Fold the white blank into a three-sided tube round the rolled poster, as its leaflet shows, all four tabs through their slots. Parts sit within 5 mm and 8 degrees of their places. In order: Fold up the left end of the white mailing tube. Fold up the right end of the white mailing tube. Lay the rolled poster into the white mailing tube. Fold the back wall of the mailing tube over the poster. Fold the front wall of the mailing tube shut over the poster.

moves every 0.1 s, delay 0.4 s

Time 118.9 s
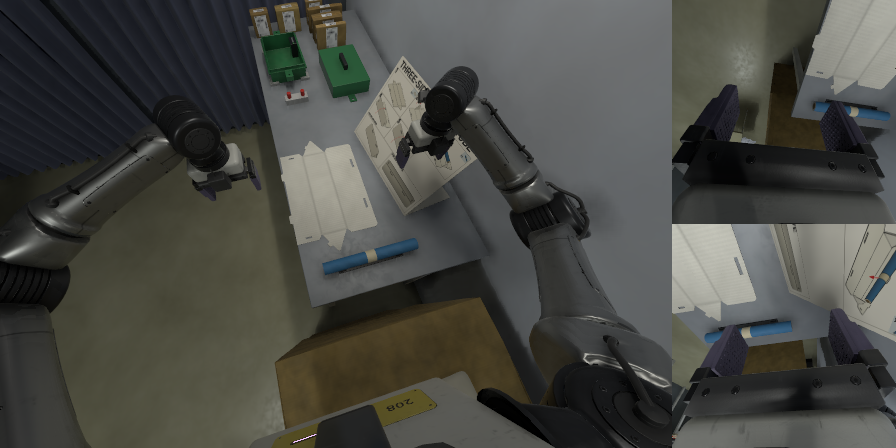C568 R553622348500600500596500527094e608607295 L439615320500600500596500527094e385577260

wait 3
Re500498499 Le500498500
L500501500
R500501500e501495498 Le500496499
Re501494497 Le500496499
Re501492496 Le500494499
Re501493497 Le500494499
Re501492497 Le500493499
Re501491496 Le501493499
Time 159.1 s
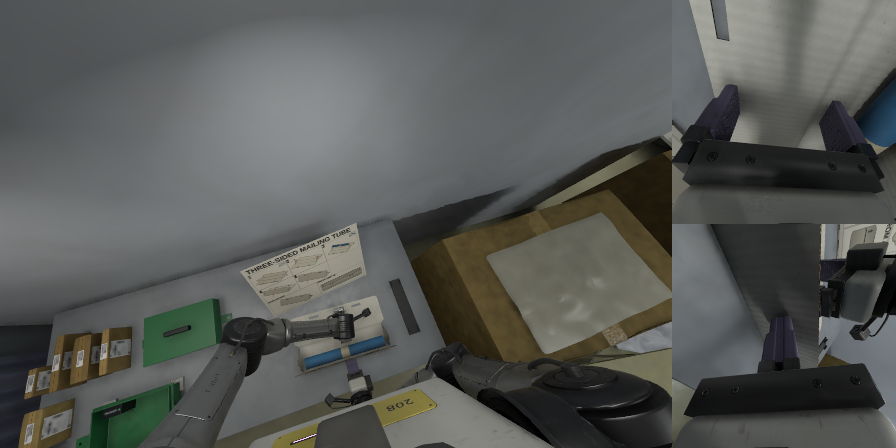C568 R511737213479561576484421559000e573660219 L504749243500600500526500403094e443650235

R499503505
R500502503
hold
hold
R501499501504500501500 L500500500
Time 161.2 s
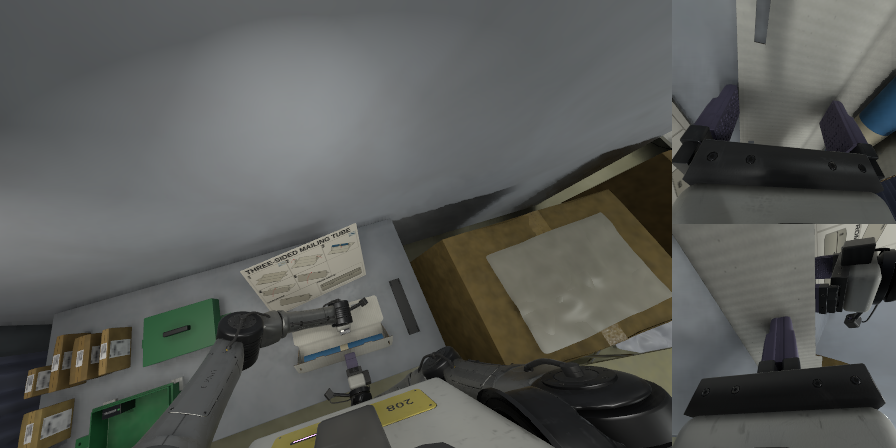C568 R511737218478547585488412546000e567660217 L503747248503599490530490405093e441648238

L498493489487501496500
L501496485485501496500
L504499481483501496500
L506500479483500496500
L506500480483500496500
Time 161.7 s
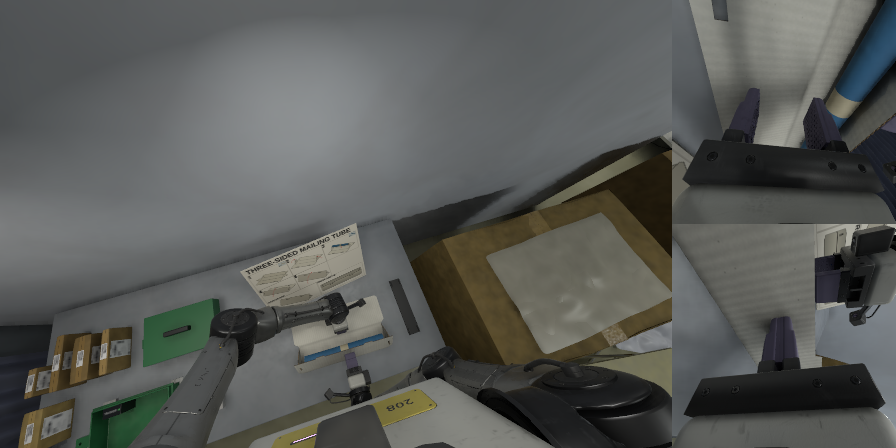C568 R511738218478547585488412546000e567660217 L502743242509594467525466409048e438646240

L505500481484500496500
L505499482486500496500
L504500485491500497500
L502501490
L502501492
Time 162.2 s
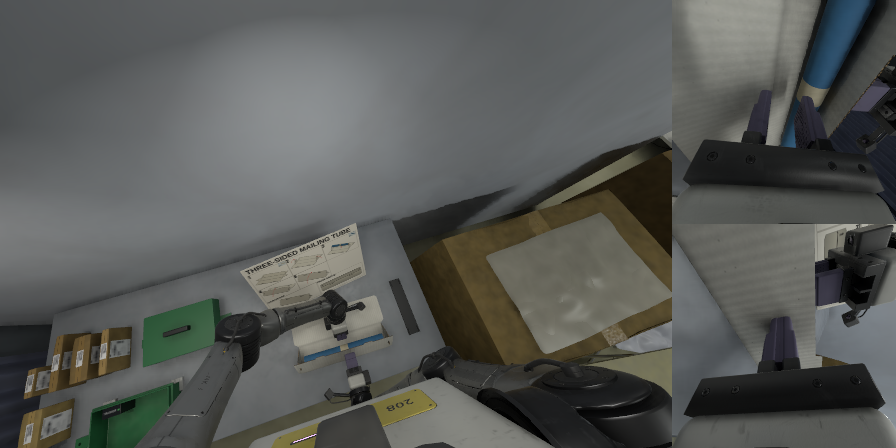C568 R511737218478547585488412546000e567660217 L503742233515580442521440423030e442649236

L502501492
hold
hold
hold
L500500500
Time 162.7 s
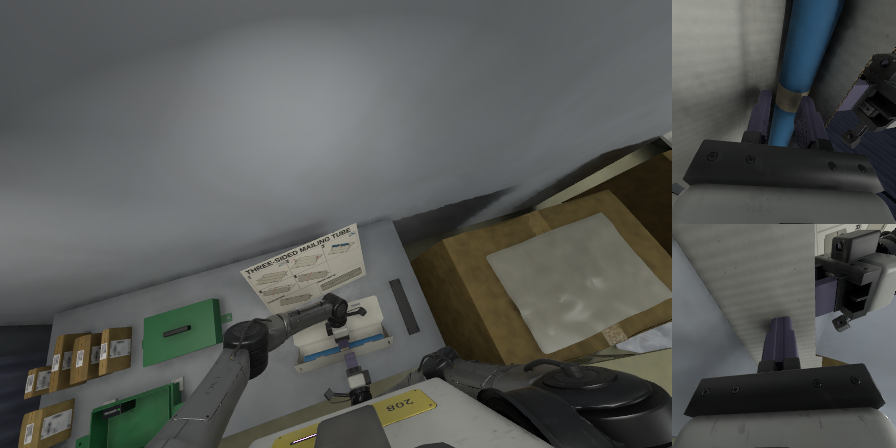C568 R511737218478547585488412546000e567660217 L505742226518570431518429432030e445651233

hold
L500501498
L500501496
L501502495500500501500
L501503497
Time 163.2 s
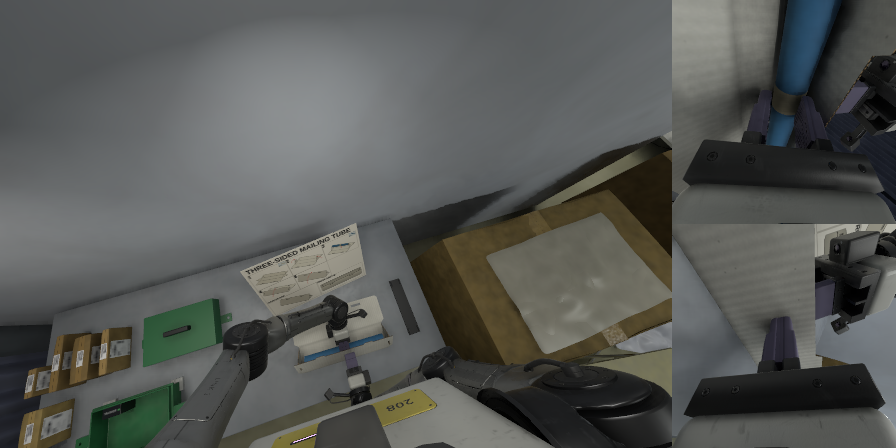C568 R511737218478547585488412546000e567660217 L505742225518571431518429432030e445651232

L500503500
hold
L499501502
L499501503
L499501504
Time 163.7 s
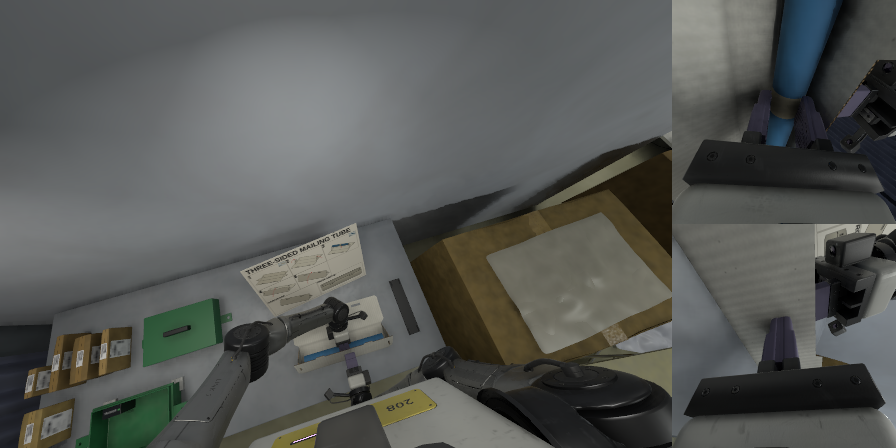C568 R511737218478547585488412546000e567660217 L506743224518571431519429432030e446652231

L499501504
L499502504
L499502503
L499501503
L499501502
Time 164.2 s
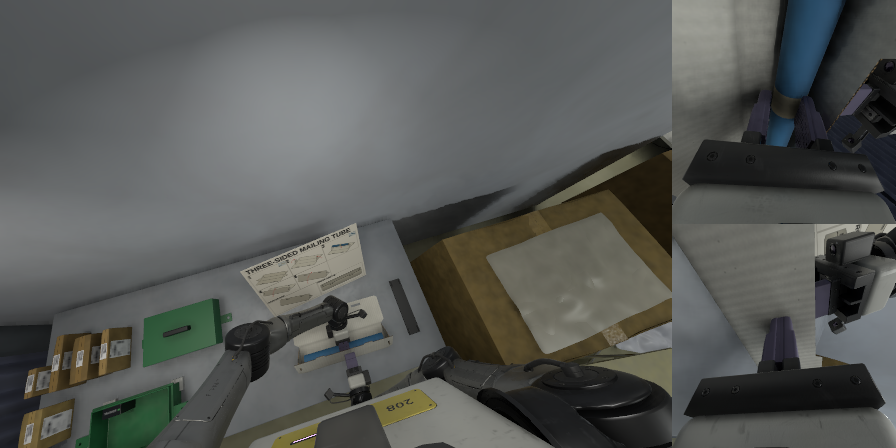C568 R511738218478547585488412546000e567660217 L505743225518570431518429432030e446652232

L499501502
L500501502
L500501501
L500501501
hold
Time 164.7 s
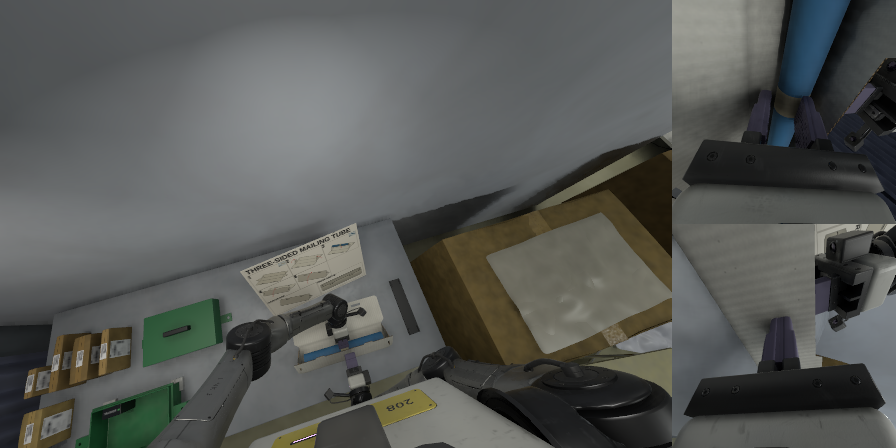C568 R511737218478547585488412546000e567660217 L505743227518571431518429432030e447651232

L500500500
L500499500
hold
L500498501
L500496501
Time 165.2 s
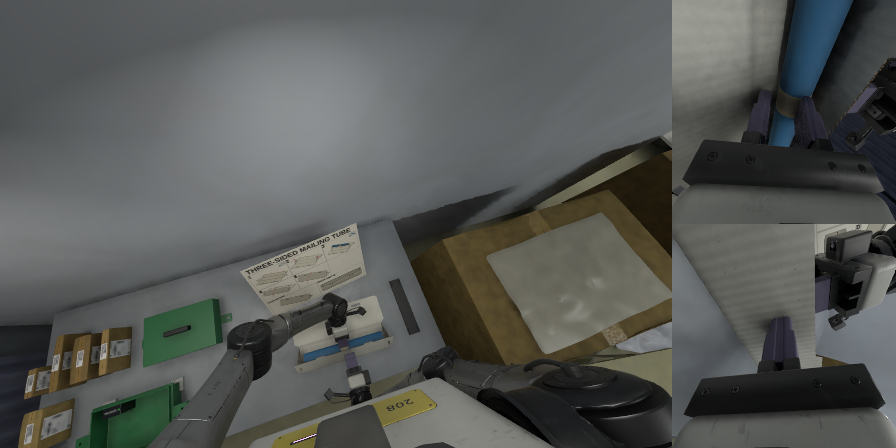C568 R511738218478547585488412546000e567660217 L505743227518571431518429432030e447651232

hold
hold
hold
L498496509506500501540e490495509
L496494518512500503540
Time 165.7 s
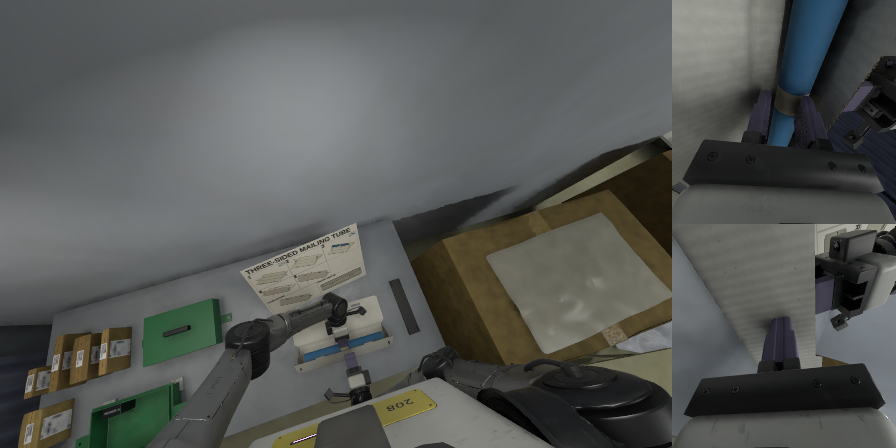C568 R511737218478547585488412546000e567660217 L505742228518571432519429432030e446651233

L494495527519500505540
L496498528523500506540
L498502529526500507540
L498506530527500507540
L500508525525500506540
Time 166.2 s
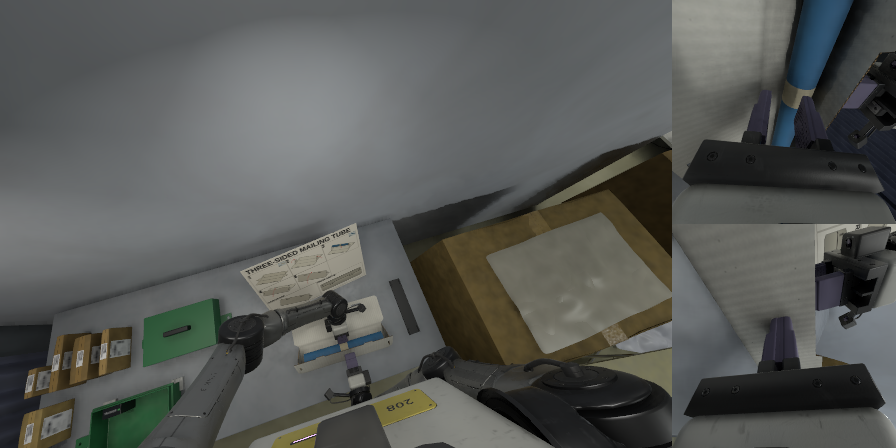C568 R511738218478547585488412546000e567660217 L503741233515579440521438424030e442649236

L501508520522499506534
L501509513518497505500
L501509508513495504500e507503497
L501508504507496502500
L501507503
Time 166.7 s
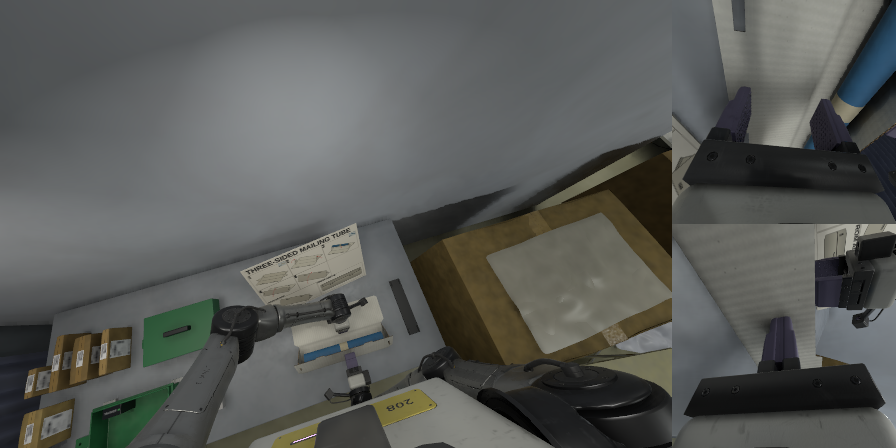C568 R511738218478547585488412546000e567660217 L503743247505598481525480405073e439646241

L499506501501500500500
L499505499
L500503499
hold
hold
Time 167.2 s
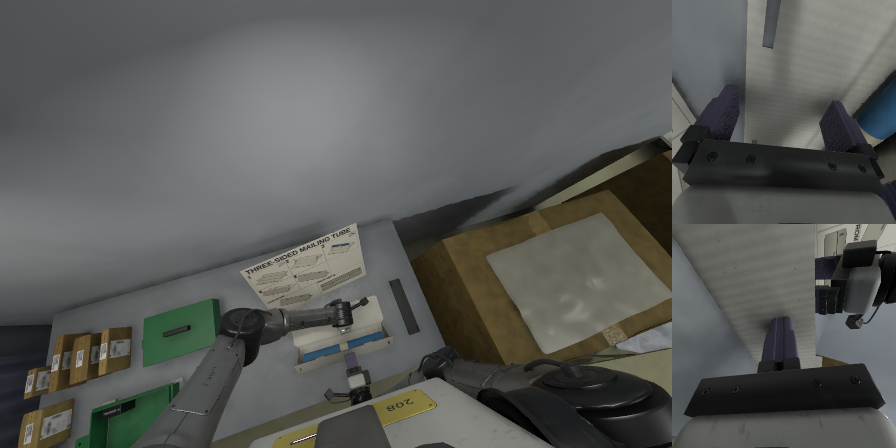C568 R511737218478547585488412546000e567660217 L503747250501600497531496405094e442647240

hold
R500501501 L500503500
R500503502 L500505499
R500503503 L501505499
R500503502 L500504499
R500504503 L500503498
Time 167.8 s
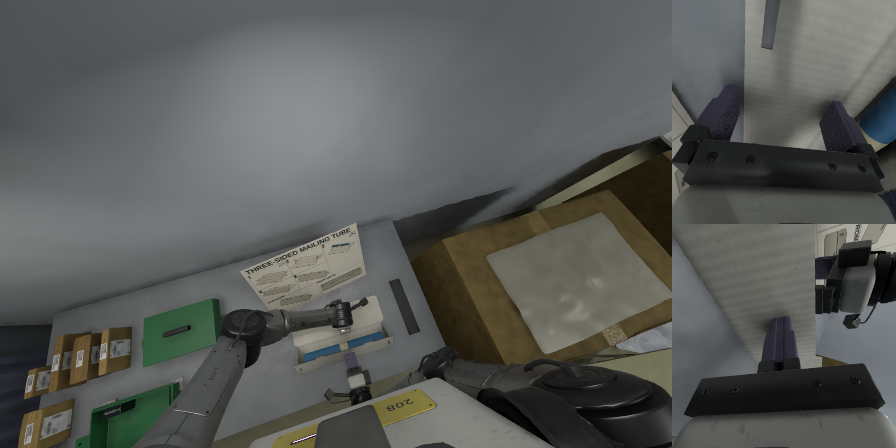C568 R511737218478547585488412546000e567660217 L503748250501600497531497405094e443647239

R500505504 L501502496499500500500
L501500495498500502500
R499505505 L501498495497500505500
L501497495496501509500
R499506504 L501497495495502512500
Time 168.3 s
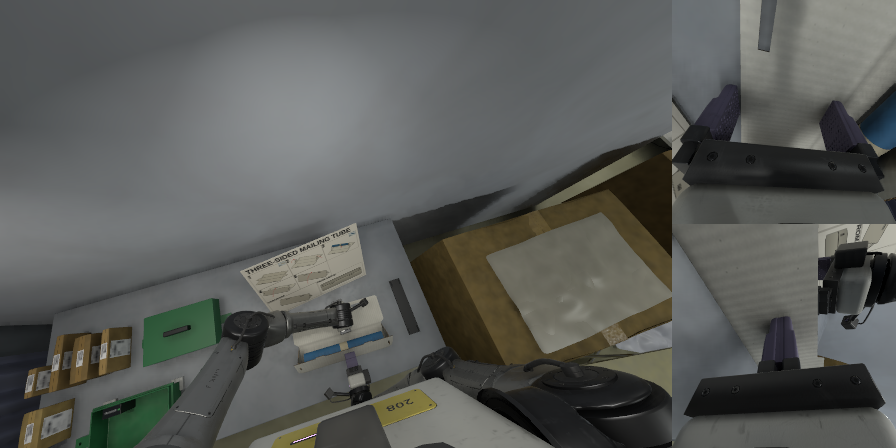C568 R511738218477547585488412545000e567660217 L503750250501600498531498405094e444648238

L499497494497506509500
L498495493497509503500
L499489493493508498500
R500504505 L501483493487503496500
R500503504 L502478492482500495500
